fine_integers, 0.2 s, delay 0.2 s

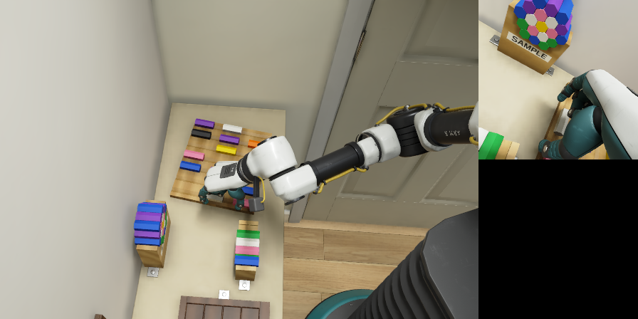R 401 -425 89, 3 5 -100, 88 -48 0, 42, tips 15 8 124, 15 85 125, 6 44 74, -10 41 66, -22 39 60. Camera 533 33 1040, -19 -50 -85, -95 32 2
40064,-42544,8937,-26787,-15852,-724,4183,1532,767,12427,1491,8529,12545,614,4371,7415,-1014,4059,6601,-2159,3891,5962

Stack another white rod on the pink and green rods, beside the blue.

40543,-47890,6135,-27154,-15333,-732,4222,1531,692,12426,1496,8580,12542,615,4364,7365,-1018,4066,6610,-2137,3887,5969
